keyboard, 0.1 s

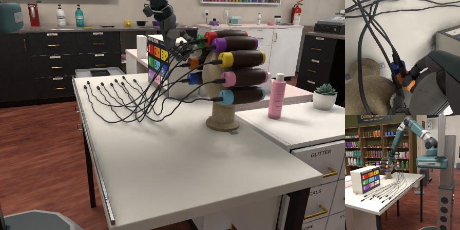R 64 146 925, 82 46 -35, -20 80 56, 12, tips 18 28 107, 18 66 108, 6 44 72. Camera 370, 1 36 93, 100 -2 0

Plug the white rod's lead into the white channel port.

> a4 r4 w3 x1
